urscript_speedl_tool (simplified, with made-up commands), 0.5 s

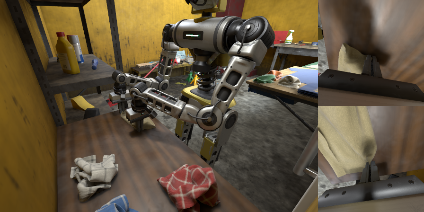R -229 433 771, -9 100 3, -82 -5 -58, 3. L -103 434 599, -8 99 13, -81 1 -59, 3. Base. Camera 1269, -1 46 89, 100 2 0

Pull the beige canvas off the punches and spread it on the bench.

right: speedl(in_tool([0.004, 0.003, -0.023, -0.12, -0.01, 0.01]), a=5)
right: rq_move(253)
left: speedl(in_tool([-0.008, 0.002, -0.021, -0.08, -0.01, -0.01]), a=5)
left: rq_move(254)
set_base([0.000, 0.000, 0.000])
